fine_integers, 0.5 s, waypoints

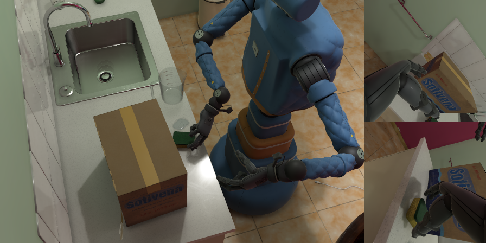R 476 177 44, 62 -17 -76, 35 93 7, 89, tips 17 -5 124, 28 100 125, 6 101 125, -13 40 66. L 439 483 298, 49 -84 -25, -75 -55 37, 95, tips 17 9 123, 29 -101 125, 6 -103 124, -13 -40 67. Camera 789 1107 1601, -16 -54 -83, -96 28 0
47580,17671,4395,4681,23970,-685,8946,1686,-524,12389,2849,10041,12491,560,10105,12465,-1312,4032,6637,43855,48270,29835,18895,-6421,11704,9471,1679,936,12284,2851,-10053,12470,560,-10316,12441,-1306,-3983,6703

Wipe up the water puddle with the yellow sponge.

47863,17571,2404,4679,23953,-660,9347,1685,-808,12266,2839,10157,12446,560,10148,12442,-1313,4035,6671,43861,48279,29848,18890,-6419,11707,9434,1684,936,12285,2897,-10106,12471,560,-10321,12436,-1298,-3997,6647
